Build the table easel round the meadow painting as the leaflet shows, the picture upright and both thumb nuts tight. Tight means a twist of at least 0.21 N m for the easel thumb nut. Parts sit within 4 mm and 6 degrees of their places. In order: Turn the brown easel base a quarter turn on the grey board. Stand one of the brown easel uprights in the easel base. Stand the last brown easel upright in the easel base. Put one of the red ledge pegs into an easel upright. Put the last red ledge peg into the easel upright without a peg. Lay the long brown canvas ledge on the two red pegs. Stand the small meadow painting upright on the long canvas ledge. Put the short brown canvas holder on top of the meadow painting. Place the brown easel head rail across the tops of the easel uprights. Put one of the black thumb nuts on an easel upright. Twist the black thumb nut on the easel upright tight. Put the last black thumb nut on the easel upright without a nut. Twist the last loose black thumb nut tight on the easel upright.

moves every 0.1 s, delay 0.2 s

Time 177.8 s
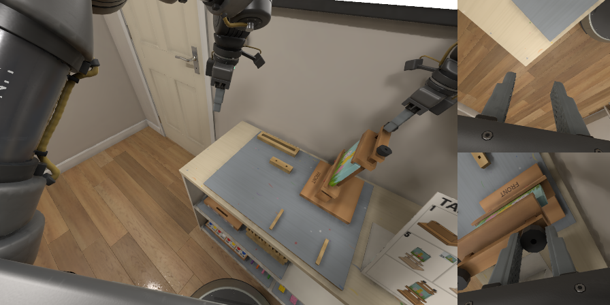C547 R616578354486598511594509534029e627508284 L489569370481598499488497401042e464492318

R499500500491561507500
R500500500491561507500e499500501
R500500500491560507500
R499500499491561507500e499499500
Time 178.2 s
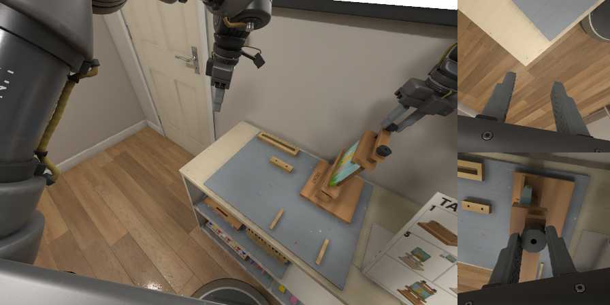C547 R616578354486598511585517450029e627508284 L489569370481598499488497401042e464492318

R500500499491561507500e500499500
R500500499491561507500e499498500
R500500500491561507500e499499500
R499500500491560507500e499500501
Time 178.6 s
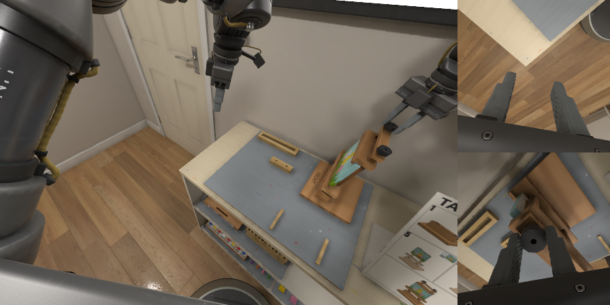C547 R616579354486598511516513402029e627508284 L489570370481598499488497401042e464492318

R499500500491561507500e499499500
R499500500491561507500
R500501500491561507500e500501500
R500501500492561507500
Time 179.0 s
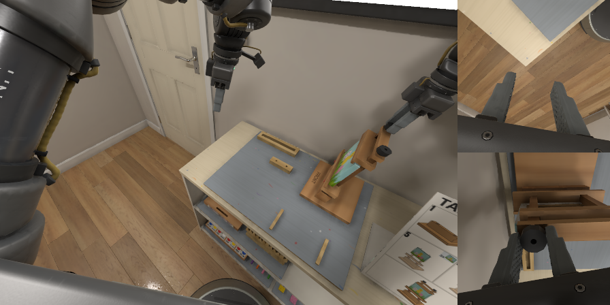C547 R616579354487599511435499424029e626508284 L489570370481598499488497401042e464492318

R500501499492560507500e501499499
R500501500491560507500e499498499
R500501500491560507500e499499500
R499501500491561507500
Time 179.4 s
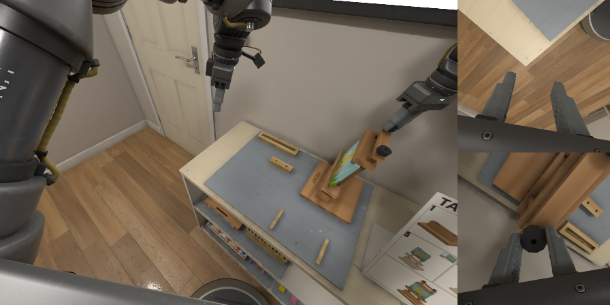C547 R616579354486598511402485510029e627508284 L489569370481598499488497401042e464492318

R500501500492557506500
R500501500495537504500
R500501500498515502500
hold
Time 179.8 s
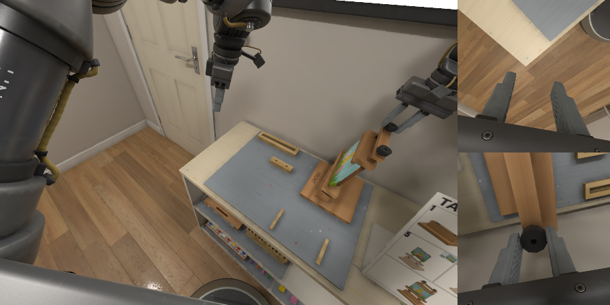C547 R616579354486598511428482567029e628510284 L489569370481598499488497401042e464492318

hold
R500501500500500500515
R500501500500500500512
hold
hold
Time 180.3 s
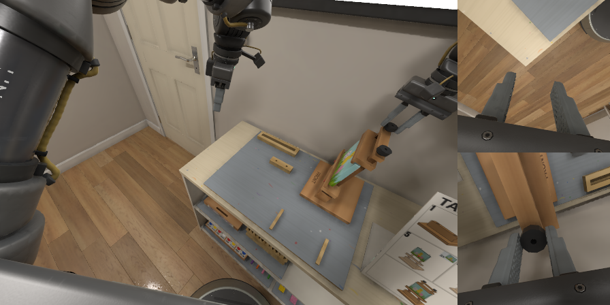C547 R616579354486598511430483569033e628511285 L489569370481598499488497401042e464492318

R500499500500496500500
R500499500503476498500e497493499
R499499500507454495500
R499499500509442493500
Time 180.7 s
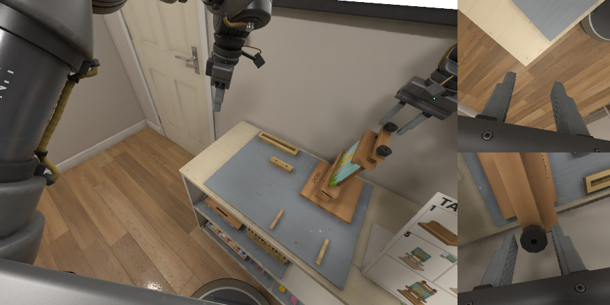C547 R616579354486598510416482552041e627510285 L489570370481598499488497401042e464492317

R499499499509439493500e495489497
R500500500508439493500
R500499500508439493500
R500499500509440494500
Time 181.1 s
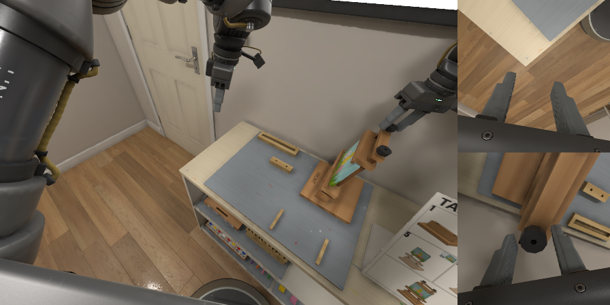C547 R615579354486598511403488479041e625506283 L489569370481598499488497401042e464492318

R500500500509440494500e501500499
R500500499509439493500e502503500
R500500500509439493500
R500500500509439493500e500500501
